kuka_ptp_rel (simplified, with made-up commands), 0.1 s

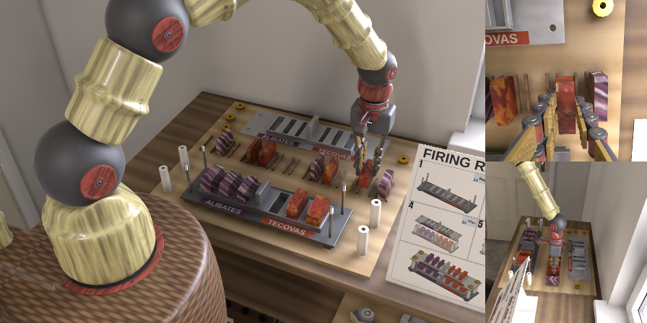R joints 25 42 31 70 1 37 -24, 636 -284 82, 1 0 -100, -4 -100 0, 21. Torso joints 324. Base. Camera -388 -516 956, 67 38 -63, 44 -90 -8

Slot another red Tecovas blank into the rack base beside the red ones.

PTP_REL {A1 -0.37, A2 -3.13, A3 0.61, A4 2.63, A5 -0.01, A6 -0.12, A7 0.38}
GRIP(0.5)
